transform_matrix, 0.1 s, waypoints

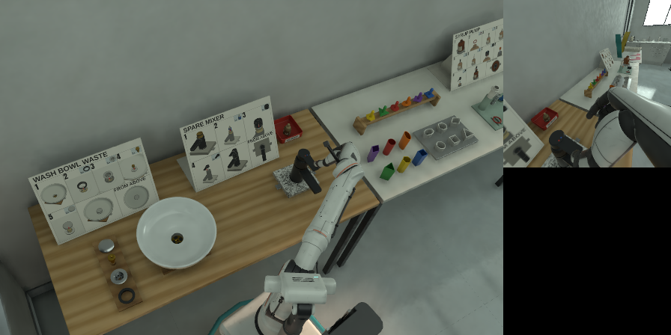R 373 -451 283, 57 2 -82, 4 -100 0, 53, tips 21 16 177, 22 117 178, 9 62 105, -14 57 94, -30 56 85. Base. Camera -216 595 1752, 40 -43 -81, -62 -78 11
matrix: 0.819 0.039 0.573 0.373 0.034 -0.999 0.021 -0.451 0.573 0.002 -0.820 0.283; gripper: 0.053; thumb: 0.021 0.016 0.177; index: 0.022 0.117 0.178; middle: 0.009 0.062 0.105; ring: -0.014 0.057 0.094; little: -0.030 0.056 0.085
base: 0.000 0.000 0.000

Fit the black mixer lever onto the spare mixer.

done
